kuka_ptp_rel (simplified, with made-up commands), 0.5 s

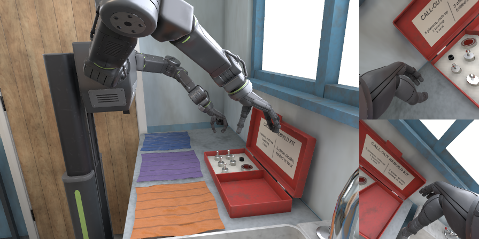R joints -33 120 18 124 62 -40 71, 485 -297 284, 0 0 -100, 100 0 0, 81, tips 13 -10 103, 18 89 104, 3 90 105, -11 90 102, -24 88 86. L joints 80 49 -112 115 29 -57 88, 494 157 123, 0 -2 -100, -100 8 0, 24, tips 13 -21 104, 20 -58 105, 5 -58 105, -8 -34 55, -18 -33 49. Torso joints 816. Base. Camera 218 -916 514, 8 96 -28, 99 -10 -5

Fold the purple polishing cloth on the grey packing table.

R: PTP_REL {A1 -0.05, A2 0.03, A3 0.03, A4 -0.04, A5 0.01, A6 0.02, A7 0.01}
L: PTP_REL {A1 -0.26, A2 2.24, A3 0.31, A4 2.04, A5 -0.90, A6 -2.33, A7 1.34}
